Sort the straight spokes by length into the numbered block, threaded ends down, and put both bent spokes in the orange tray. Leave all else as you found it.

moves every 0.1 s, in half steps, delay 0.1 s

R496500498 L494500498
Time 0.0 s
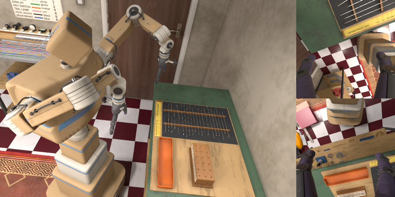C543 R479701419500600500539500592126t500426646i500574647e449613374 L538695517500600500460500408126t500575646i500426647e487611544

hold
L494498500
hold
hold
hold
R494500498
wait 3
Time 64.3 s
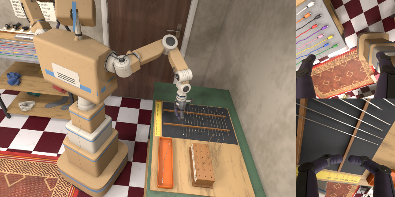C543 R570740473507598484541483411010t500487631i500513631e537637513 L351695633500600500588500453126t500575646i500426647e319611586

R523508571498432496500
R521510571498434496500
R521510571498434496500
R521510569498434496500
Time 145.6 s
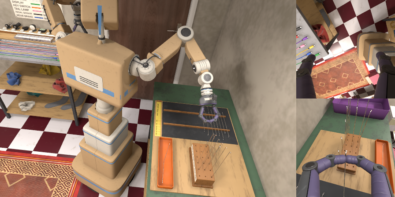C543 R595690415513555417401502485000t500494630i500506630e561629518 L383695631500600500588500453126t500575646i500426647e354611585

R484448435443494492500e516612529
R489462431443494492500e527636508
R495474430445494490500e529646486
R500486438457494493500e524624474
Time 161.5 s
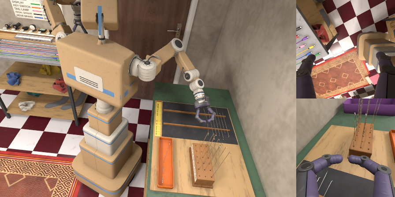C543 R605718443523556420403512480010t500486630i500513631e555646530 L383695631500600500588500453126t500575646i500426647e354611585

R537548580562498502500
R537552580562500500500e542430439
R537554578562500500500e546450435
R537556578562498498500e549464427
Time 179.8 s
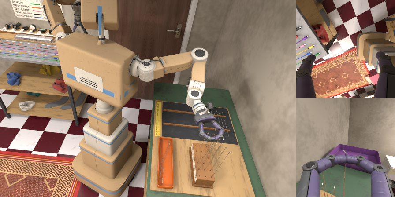C543 R585663368525504403403500475000t500494629i500506630e582646488 L384695631500600500588500453126t500575646i500426647e354611585

R552500493
R532498500
hold
hold
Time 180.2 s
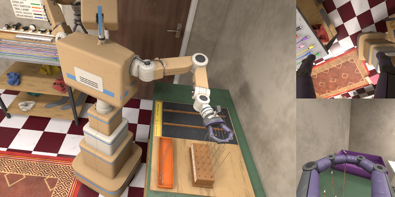C543 R592663367524500403403500476000t500494629i500506630e582649488 L384695631500600500588500453126t500575646i500426647e354611586

hold
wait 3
R496500498
hold
hold
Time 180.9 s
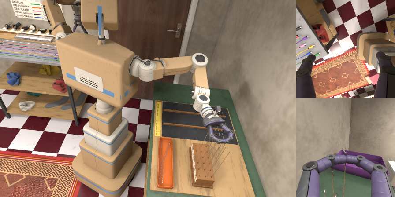C543 R592664367524500403403500476000t500494629i500506630e582649488 L384695631500600500588500453126t500575646i500426647e354611585

hold
R496500500
R494504500
R496510500
R496514498
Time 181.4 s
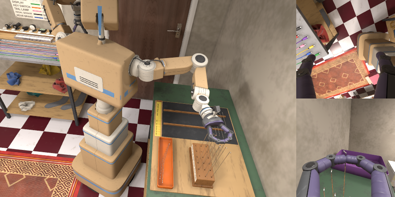C543 R591665367524500403403500476000t500494629i500506630e582650489 L384695631500600500588500453126t500575646i500426647e354611585

R498520498
R498526498
R498536498
R498546498
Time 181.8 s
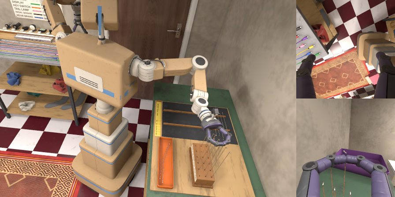C543 R591671367524500403403500476000t500494629i500506630e582654488 L384695631500600500588500453126t500575646i500426647e354611585

R498544498
R498536498
R498520498
hold
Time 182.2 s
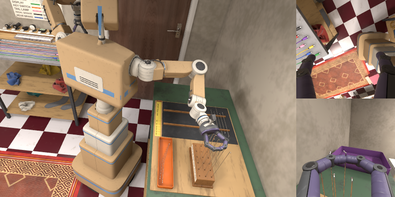C543 R591679367524500403403500476000t500494629i500506630e583659486 L384695631500600500588500453126t500575646i500426647e354611585

hold
hold
Rt500501500i500497498
Rt500499500i500499500
Rt500498500i500502500
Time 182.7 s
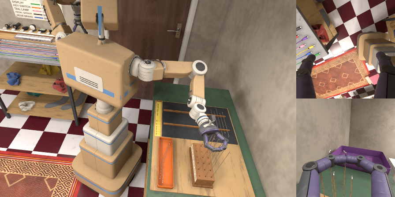C543 R591679367524500403403500476000t500494629i500506630e583659486 L384695631500600500588500453126t500575646i500426647e354611585

Rt500495500i500505500
Rt500494500i500508500
Ri500506500
Rt500497500
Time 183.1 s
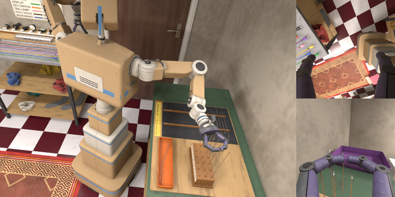C543 R591679367524500403403500476007t500488629i500512630e583659486 L384695631500600500588500453126t500575646i500426647e354611585

hold
R495494510
R490484529t500499501e494482530
R497484550506500502500e487460551
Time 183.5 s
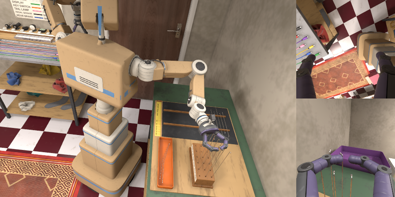C543 R591677370525500403403500475009t500487630i500513630e582657489 L384695631500600500588500453126t500575646i500426647e355611585

R514494567518502505500
R529506580528502506500
R538516588536502506500
R540522590539502508500e453400549
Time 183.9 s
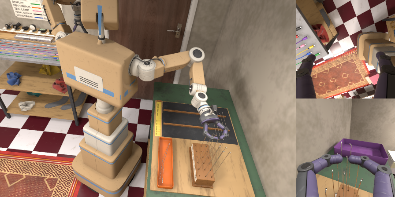C543 R597680388523521405403501477010t500486630i500513630e576642502 L384695631500600500588500453126t500575646i500426647e354611586

R542526591543504507500e450402533
R542534587544504505500e455416521
R542540583544502503500e466432502
R541548577544502503500
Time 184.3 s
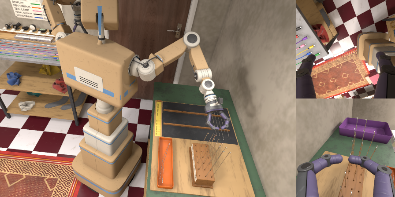C543 R606688407520550416402505479010t500486630i500513630e568624507 L383695631500600500588500453126t500575646i500426647e354611585

R541558575548502503500
R540564568548502499500
R538570560546504497500
R536578556546504497500e518484441
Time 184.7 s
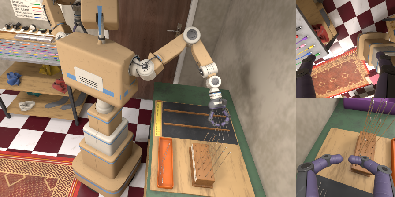C543 R613701420519572433402510483010t500486630i500513630e567617500 L383695631500600500588500453126t500575646i500426647e354611585

R533582552546502495500
R533584548546502493500
R533586546546504491500
R531586546546504491500
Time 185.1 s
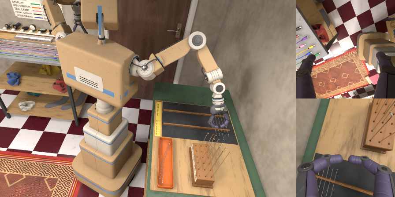C543 R620719431521588458402518491010t500486630i500513630e573618486 L384695631500600500588500453126t500575646i500426647e354611585

R531586546544504491500
R531584546541506489500e527540422
R531586550543506487500
R529574548539506487500
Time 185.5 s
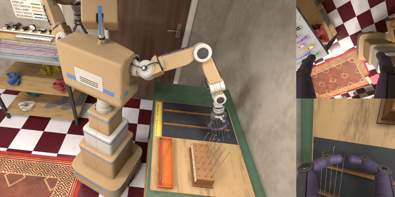C543 R628740444526596488404527503010t500486630i500513630e578626471 L384695631500600500588500453126t500575646i500426647e354611586

R520552535527504490500
R512530523518502493500
R503512510
hold
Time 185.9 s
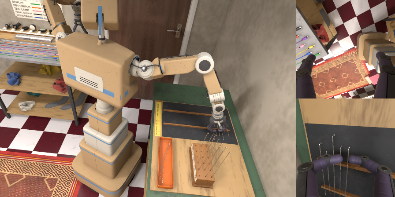C543 R631746448530595498405530507010t500486630i500513630e580633464 L384695631500600500588500453126t500575646i500426647e354611586

hold
hold
hold
R498514498
R498530496500502500500
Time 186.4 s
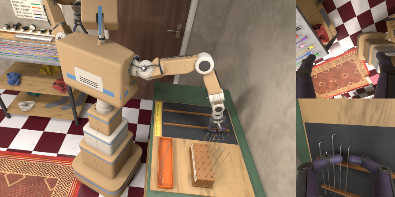C543 R631746448530595498405530507010t500486630i500513630e581634464 L384695631500600500588500453126t500575646i500426647e354611585

R498532496
R500520498
R498508498
hold
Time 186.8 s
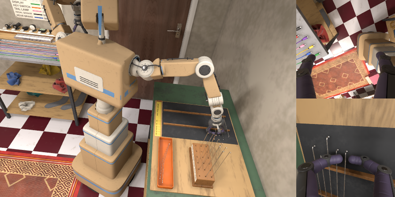C543 R631752448530596497405530508010t500486630i500513630e582638462 L384695631500600500588500453126t500575646i500426647e354611585

hold
R498496500t500506500i500496501
hold
Ri500495500
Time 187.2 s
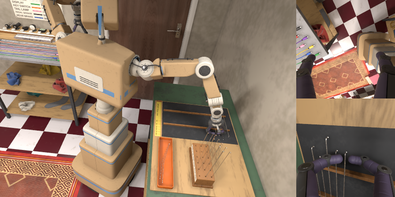C543 R631752448530595497405530508004t500490630i500511631e582638462 L384695631500600500588500453126t500575646i500426647e354611585

Rt500504500i500495500
Rt500504500i500495500
Rt500501498i500496498
Rt500502497i500493495
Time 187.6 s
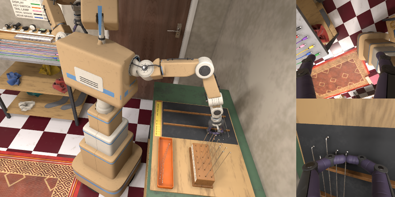C543 R631752448530595497405530508000t500493631i500507632e582638462 L384695631500600500588500453126t500575646i500426647e354611585

Rt500505496i500491494
R498492500500500502500t500506497
R494482500503500512500i500491495
R490474501503500522500t500507496i500490494
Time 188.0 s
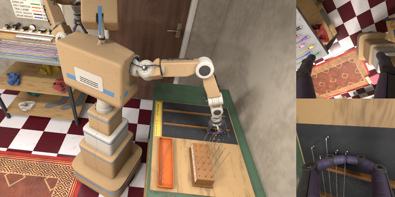C543 R631751448527596498404527508000t500494630i500506630e581637463 L384695631500600500588500453126t500575646i500426647e354611586

R486470499502500528500t500504497i500493496
R484470499502498528500t500503498i500495497
R488480499501500520500
R494490498
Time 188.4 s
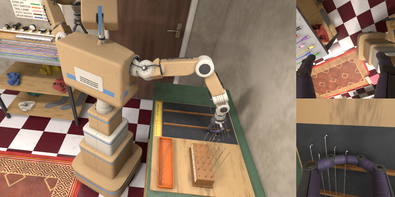C543 R628747448511599499401511508000t500494630i500506630e581636463 L384695631500600500588500453126t500575646i500426647e354611586

R496496498500500502500
hold
R498494498
R491476491490498501500
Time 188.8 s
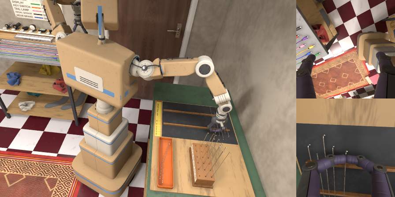C543 R628746448509600499401509508000t500494630i500506631e581636463 L384695631500600500588500453126t500575646i500426647e354611585

R483452483480496503500
R472424474468494506500
R464406464460494509500e477438578
R457400459456494509500e469442584
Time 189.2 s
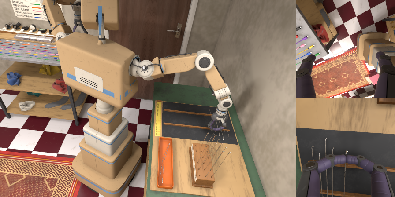C543 R624736444507598484400507503000t500494630i500506631e578626474 L384695631500600500588500453126t500575646i500426647e354611586

R455402457454494509500e466454586
R451404453454494507500
R449406453454494503500
R447410451452494499500
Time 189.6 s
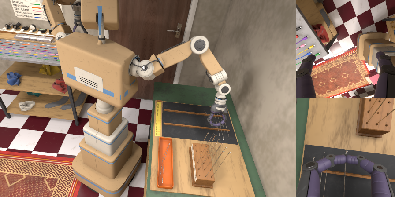C543 R615716434504589455400503497000t500494630i500506631e570617491 L384695631500600500588500453126t500575646i500426647e354611585

R444412447452492499500
R442416446452492499500
R442420444450492497500e467518574
R442426442448492495500
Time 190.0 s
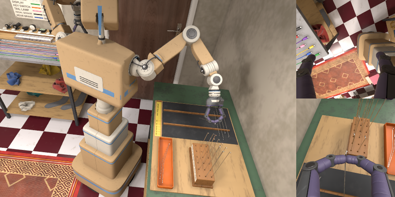C543 R602696422510566425401503490000t500494630i500506631e562617508 L383695631500600500588500453126t500575646i500426647e354611585

R442432438448494495500
R444440434446494496500
R443446430444494496500
R449460427443496494500e531622520
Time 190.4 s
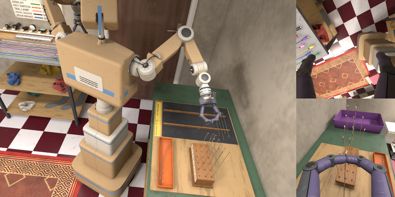C543 R591682408516533407401501484000t500494630i500506631e562631518 L383695631500600500588500453126t500575646i500426647e354611585

R459472425445496492500e542642497
R480486435457496493500e535630484 Le504500504
R495494452472498496500
R500500474486498497500
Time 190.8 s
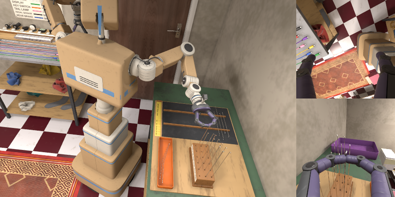C543 R586678396519504402402501481000t500494630i500506631e570656516 L384695631500600500588500453126t500575646i500426647e354611585

R499500490
hold
hold
R500502498
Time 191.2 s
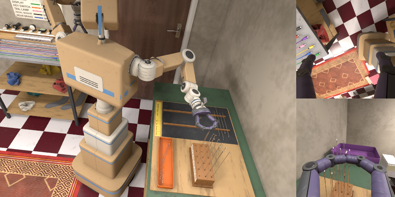C543 R586678394520500402402501480000t500494630i500506631e570658515 L383695631500600500588500453126t500575646i500426647e354611586

R500508498
R498512498
R498516498
R500520500
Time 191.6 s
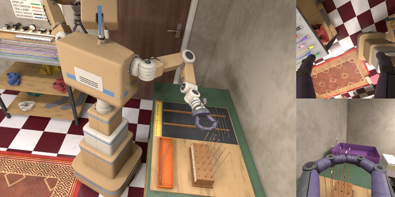C543 R586680394520500402402501480000t500494630i500506631e570661515 L384695631500600500588500453126t500575646i500426647e354611586

R500526498
R500540498
R498550498
R498550498
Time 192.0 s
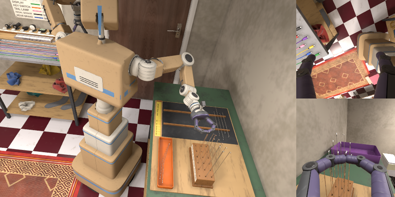C543 R586687394520500402402501480000t500494630i500506631e569668514 L383695631500600500588500453126t500575646i500426647e354611586

R498540498
R498522498
R498506498
hold
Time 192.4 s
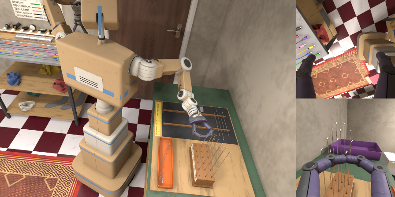C543 R586694394520500402402501480000t500494630i500506631e568672514 L384695631500600500588500453126t500575646i500426647e354611586

hold
Rt500501499i500497499
Rt500501500i500499500
Rt500498500i500502500
Rt500496500i500505500
R500500498t500493500i500507500
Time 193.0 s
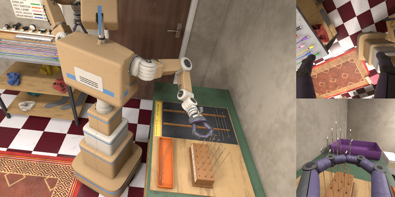C543 R586694394520500402402501480000t500493630i500507631e568672514 L383695631500600500588500453126t500575646i500426647e354611586

hold
hold
hold
R497492508
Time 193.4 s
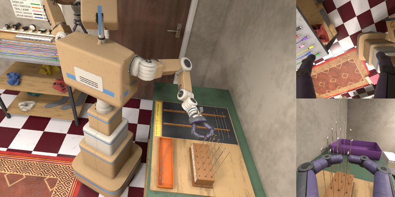C543 R586694394520500402402501480009t500487630i500513631e568672514 L383695631500600500588500453126t500575646i500426647e354611586

R492482529e486472529
R499484548508500501500e483440539
R520498559524500504500
R540516564538502504500
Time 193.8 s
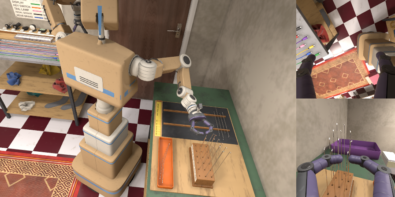C543 R587692403520508402402501480010t500487630i500513631e566661520 L383695631500600500588500453126t500575646i500426647e354611586

R552528567548502505500
R559534568554500504500
R562540566558500502500e496378468
R562544560556500500500e507400447
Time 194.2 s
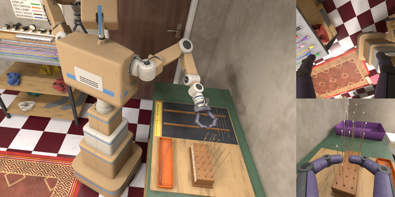C543 R597699416518538409402504482010t500487630i500513631e564636518 L383695631500600500588500453126t500575646i500426647e354611585

R564550554556500500500e516422435
R565558550558500498500
R565562544556502496500
R563566540554502494500
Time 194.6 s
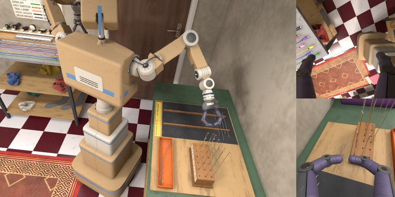C543 R612713429518573434402512487010t500487630i500513631e569623504 L383695631500600500588500453126t500575646i500426647e354611585

R561572540556502492500
R559574538555502490500
R556576536553502489500
R556580536553502487500
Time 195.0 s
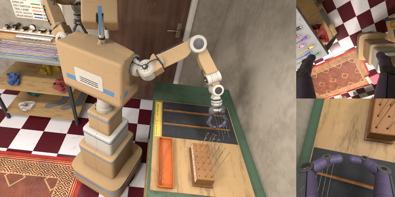C543 R625729439521592466402521495010t500487630i500513631e576624484 L384695631500600500588500453126t500575646i500426647e354611585

R552580537551504485500e529546396
R544570535543504485500e520548410
R532552528533504488500
R517532517521502491500
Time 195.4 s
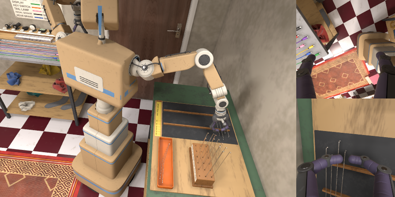C543 R635744447529596494404529505010t500487630i500513631e581634467 L384695631500600500588500453126t500575646i500426647e354611586

R507512508
hold
hold
R496496498
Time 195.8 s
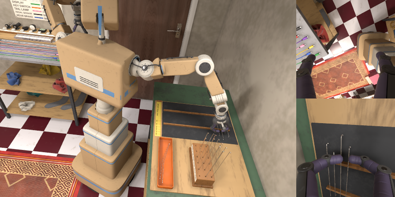C543 R636746448531595498405531507010t500487630i500513631e581635464 L384695631500600500588500453126t500575646i500426647e354611586

R496506498
R496522498502502498500
R496530498
R496526498
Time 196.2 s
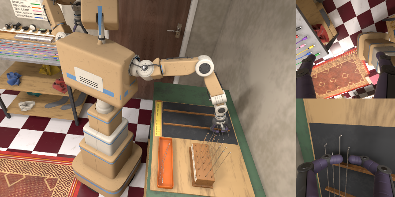C543 R636749448532595498405532508010t500487630i500513631e582638463 L384695631500600500588500453126t500575646i500426647e354611586

R498514500
hold
R498498498
hold
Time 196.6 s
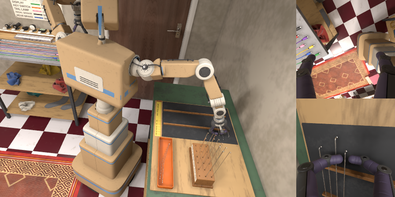C543 R636752448532595498405532508010t500487630i500513631e582640463 L384695631500600500588500453126t500575646i500426647e354611586

Rt500506500i500495500
hold
Ri500495500
Rt500504500i500495500
